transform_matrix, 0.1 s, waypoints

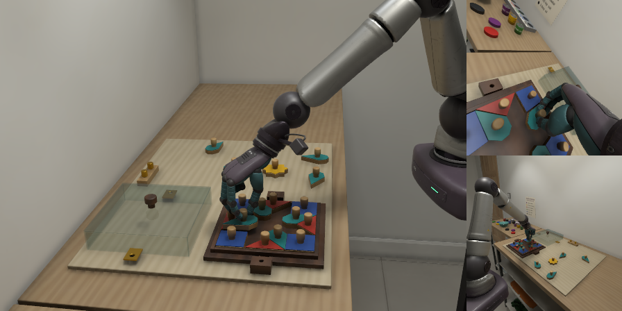R 609 157 74, 2 -1 -100, 97 24 2, 9, tips 15 33 124, 24 58 125, 6 56 125, -10 43 56, -22 42 50. Base. Camera 684 1126 626, -6 -92 -40, -100 8 -4
matrix: -0.239 0.971 0.021 0.609 0.971 0.239 -0.006 0.157 -0.011 0.019 -1.000 0.074; gripper: 0.009; thumb: 0.015 0.033 0.124; index: 0.024 0.058 0.125; middle: 0.006 0.056 0.125; ring: -0.010 0.043 0.056; little: -0.022 0.042 0.050
base: 0.000 0.000 0.000

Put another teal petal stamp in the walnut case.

matrix: -0.239 0.971 0.020 0.611 0.971 0.239 -0.006 0.156 -0.011 0.018 -1.000 0.062; gripper: 0.000; thumb: 0.016 0.042 0.121; index: 0.023 0.052 0.123; middle: 0.006 0.051 0.123; ring: -0.010 0.044 0.055; little: -0.021 0.041 0.051
base: -0.001 0.001 0.000
